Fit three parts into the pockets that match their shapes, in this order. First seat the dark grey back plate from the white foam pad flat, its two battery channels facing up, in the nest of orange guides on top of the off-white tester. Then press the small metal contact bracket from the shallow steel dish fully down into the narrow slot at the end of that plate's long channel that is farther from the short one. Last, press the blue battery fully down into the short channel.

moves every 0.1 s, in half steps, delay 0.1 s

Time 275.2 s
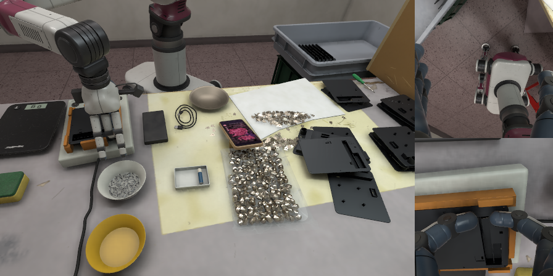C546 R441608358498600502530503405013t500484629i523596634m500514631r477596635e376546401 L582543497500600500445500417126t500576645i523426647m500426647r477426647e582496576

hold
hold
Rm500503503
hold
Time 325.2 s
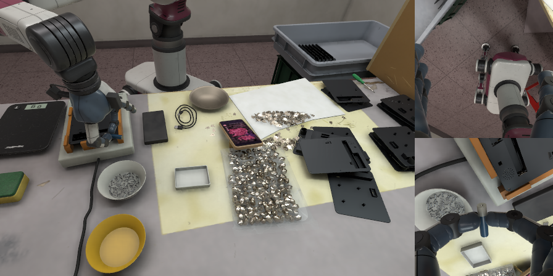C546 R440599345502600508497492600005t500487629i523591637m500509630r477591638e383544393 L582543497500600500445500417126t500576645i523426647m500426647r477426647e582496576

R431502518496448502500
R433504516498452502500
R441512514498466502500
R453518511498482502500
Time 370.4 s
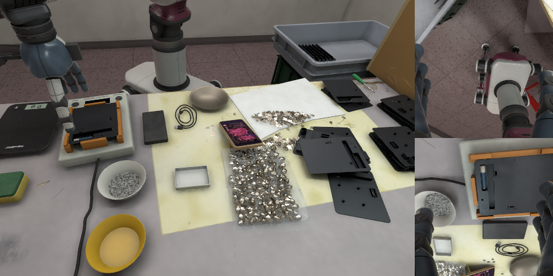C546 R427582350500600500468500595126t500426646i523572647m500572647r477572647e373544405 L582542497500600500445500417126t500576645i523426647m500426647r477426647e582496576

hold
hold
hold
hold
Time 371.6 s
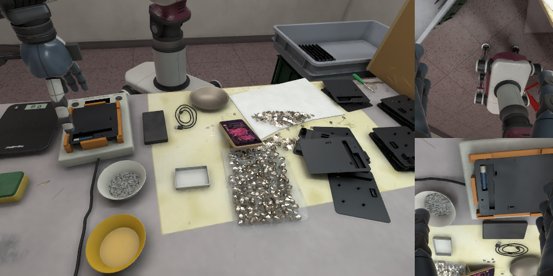C546 R427582350500600500468500595126t500424645i523574647m500574647r477573647e373544405 L582543497500600500445500417126t500576645i523426647m500426647r477426647e582496576

hold
hold
hold
hold
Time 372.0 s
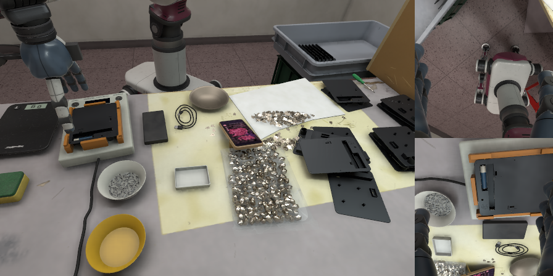C546 R427582350500600500468500595126t500424645i523574647m500574647r477573647e373544405 L582543497500600500445500417126t500576645i523426647m500426647r477426647e582496576

hold
hold
hold
hold
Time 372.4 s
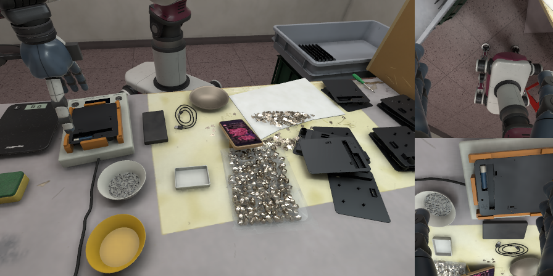C546 R427582350500600500468500595126t500424645i523574647m500574647r477573647e373544405 L582543497500600500445500417126t500576645i523426647m500426647r477426647e582496576

hold
hold
hold
hold
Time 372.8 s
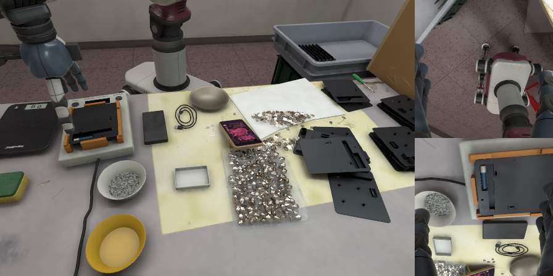C546 R427582350500600500468500595126t500424645i523574647m500574647r477573647e373544405 L582543497500600500445500417126t500576645i523426647m500426647r477426647e582496576

hold
hold
hold
hold
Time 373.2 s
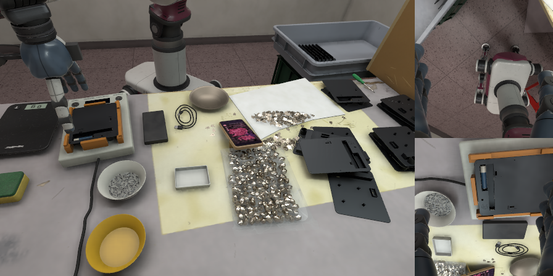C546 R427582350500600500468500595126t500424645i523574647m500574647r477573647e373544405 L582543497500600500445500417126t500576645i523426647m500426647r477426647e582496576

hold
hold
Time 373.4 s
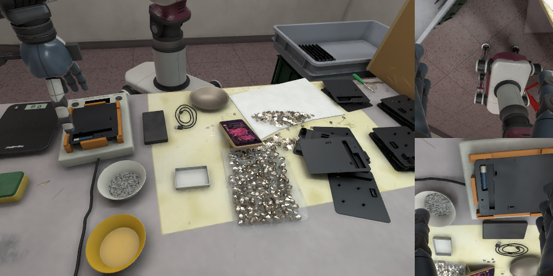C546 R427582350500600500468500595126t500424645i523574647m500574647r477573647e373544405 L582543497500600500445500417126t500576645i523426647m500426647r477426647e582496576

hold
hold
hold
hold
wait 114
done
